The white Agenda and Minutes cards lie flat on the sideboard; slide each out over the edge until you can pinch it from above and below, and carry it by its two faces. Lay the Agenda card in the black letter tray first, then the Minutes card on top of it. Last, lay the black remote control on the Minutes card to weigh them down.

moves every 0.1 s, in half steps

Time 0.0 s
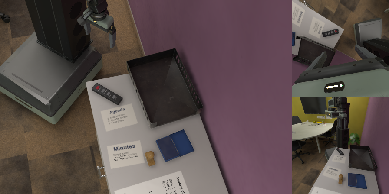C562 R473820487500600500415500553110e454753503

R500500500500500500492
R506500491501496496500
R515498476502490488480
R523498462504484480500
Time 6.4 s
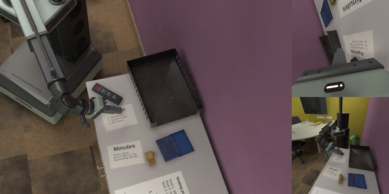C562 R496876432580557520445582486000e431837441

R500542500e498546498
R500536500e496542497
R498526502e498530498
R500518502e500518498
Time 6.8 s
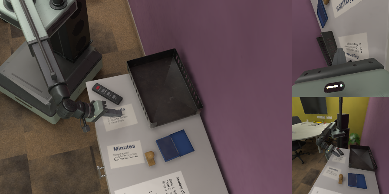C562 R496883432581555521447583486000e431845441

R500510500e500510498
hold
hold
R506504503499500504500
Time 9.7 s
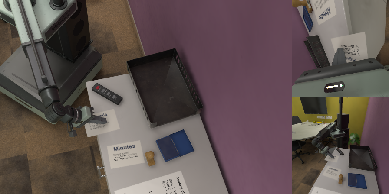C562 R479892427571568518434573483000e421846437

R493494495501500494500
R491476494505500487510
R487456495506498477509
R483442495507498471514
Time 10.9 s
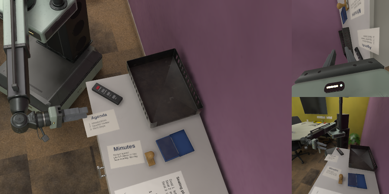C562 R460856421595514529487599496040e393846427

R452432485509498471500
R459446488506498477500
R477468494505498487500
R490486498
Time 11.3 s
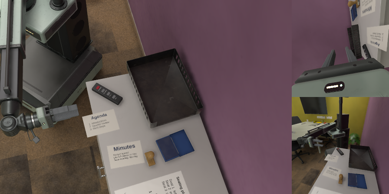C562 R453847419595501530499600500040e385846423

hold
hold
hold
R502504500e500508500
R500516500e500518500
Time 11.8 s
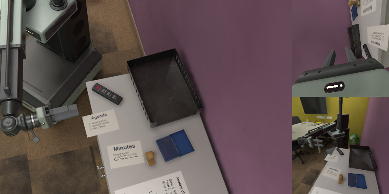C562 R453847419595500530500600500040e385846423

R500528500e500532500
R500540500e500538502
R500550500e500544502
R500558500e500546500
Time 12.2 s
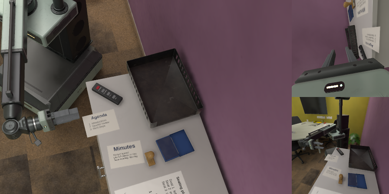C562 R453856419595501530499600500040e385854423

R500556500e500544502
R500550500e500546502
R500550500e500546500
R500550500e500546502
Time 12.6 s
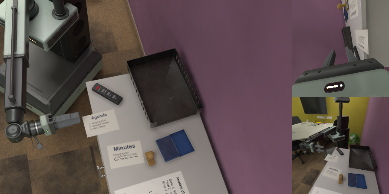C562 R453867419595502530498600500040e385864423

R500548500e500546502
R500548500e500544502
R500550500e500546502
R500550500e500546502
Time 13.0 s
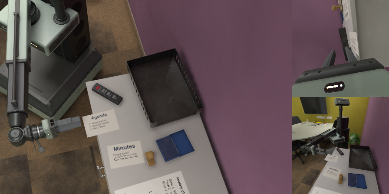C562 R453877419595502530498600500040e385874423

R500548500e500546502
R500550500e500546502
R500550500e500546502
R500548500e500544502
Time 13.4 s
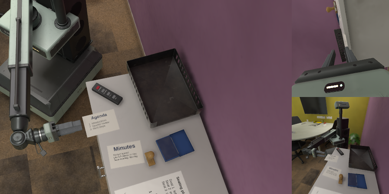C562 R453885419595502530498600500040e385884423

R500544500e500546502
R500534500e500542502
R500522500e500528502
R500508500e500512502
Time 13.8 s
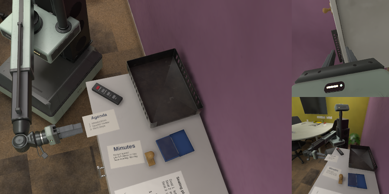C562 R453893419595500530500600500040e385893423

Re500502502
hold
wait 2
R513500505
R527500509
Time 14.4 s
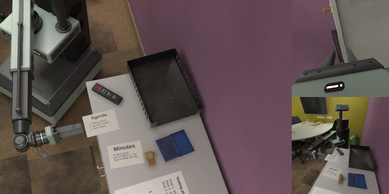C562 R454893419595500530500600500040e386893423

R538500513
R542500514
R540500514
R531500510
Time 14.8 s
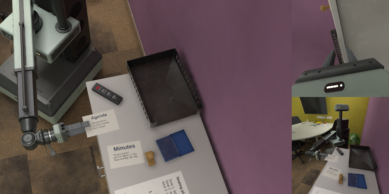C562 R462893422595500531500600500040e393893426

R517500505
hold
hold
R498500500500500498460
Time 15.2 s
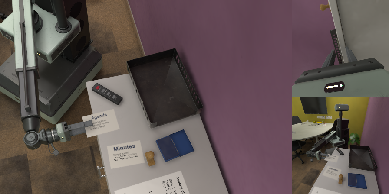C562 R465893422595500531500600500040e395893426

hold
hold
hold
R500498500
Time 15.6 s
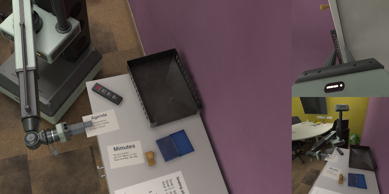C562 R464893422595500531500600500017e395893426

hold
hold
hold
R500498500
R500490500e500488502
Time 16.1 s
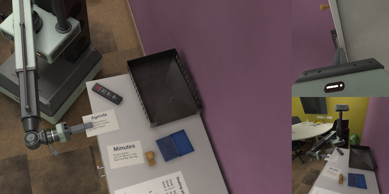C562 R464893422595499531501600500000e395893426

R500480500e500476502
R500470500e500468502
R500462500e500464502
R500454500e500458502
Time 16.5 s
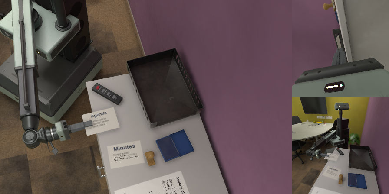C562 R464887422595500531500600500000e395887426

R500446500e500456502
R500444500e500454502
R500446500e500454502
R500450500e500454502
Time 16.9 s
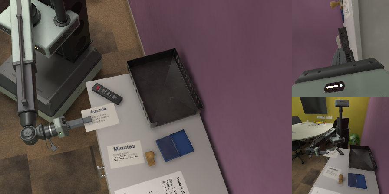C562 R464876422595498531502600501000e395877426

R500450500e500456502
R500450502e500456502
R500450502e500456502
R500450500e500454502
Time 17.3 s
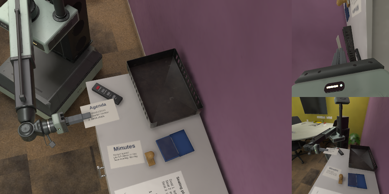C562 R464866423595498531502600501000e395867426

R500452500e500456500
R500452500e500456502
R500448500e500456502
R500450500e500456502
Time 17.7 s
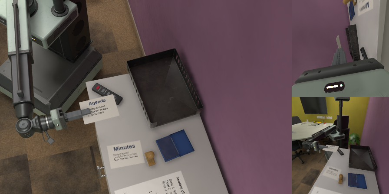C562 R464856422595498531502600501000e395857426

R500450500e500456502
R500452500e500454502
R500448500e500454502
R500452500e500456502
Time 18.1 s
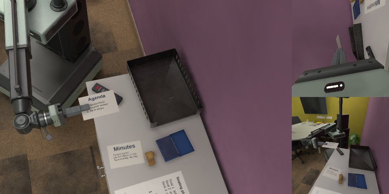C562 R464846423595498531502600501000e395847426

R500450500e500456502
R500450500e500456502
R500454500e500456502
R500460500e500454502
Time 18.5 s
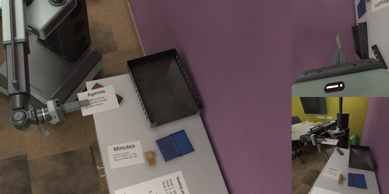C562 R464837422595499531501600500000e395837426

R500470500e500464502
R500482500e500480502
Re500494502
hold
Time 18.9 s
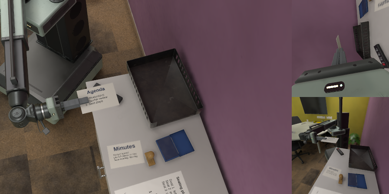C562 R464832422595500531500600500000e395832426

hold
hold
R524510515497500506500
R549522529496500509500
R572532542495500513500
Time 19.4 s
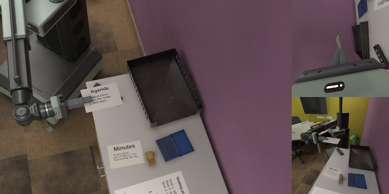C562 R470835425595503531497600499000e399833429

R581538547495500517500
R588542551494500519500
R588542551494500519500
R586542551495500517500
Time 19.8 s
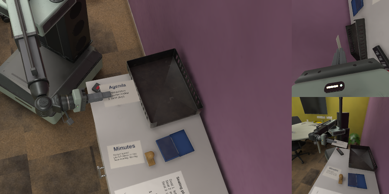C562 R485842434594514531486599496000e416832439

R586544551493500517500
R588546553493498517500
R586546552494498519500
R586546552494500519500
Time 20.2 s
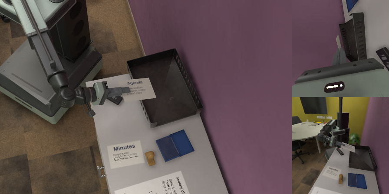C562 R506852447591529531472596491000e433833448

R586542552492500519500
R584542552492500519500
R584544552492500521500
R582542552492500521500
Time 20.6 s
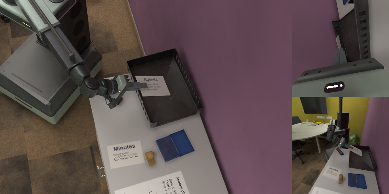C562 R525861458586543529460590486000e452833458

R578540549492498519500
R572536542495498517500
R561536534495500515500
R548530525495500513500
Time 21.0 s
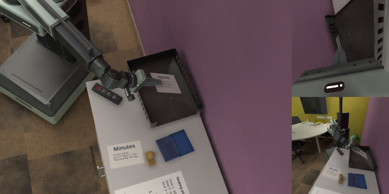C562 R540869467579555528448584482000e470832466

R537526519495500513500
R526520511496500511500
R519516508496500509500
R511508504
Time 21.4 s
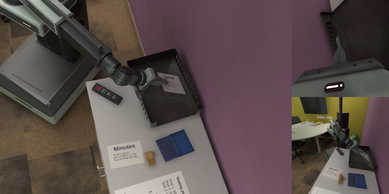C562 R547874470574562526442579479000e479833469

hold
hold
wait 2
R498498500500500500540
R500498500500500500540
